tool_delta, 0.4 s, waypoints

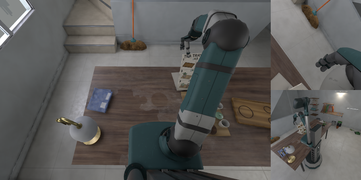R 352 572 643, 20 95 -25, -9 28 96, 96, tips 15 -12 123, 21 105 124, 4 106 125. Base. Head 0 60. Camera 848, 0 87 50, 100 0 0

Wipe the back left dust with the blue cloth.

R602494512494500492500t500500500i500501500m500500500 B500500501 E503499
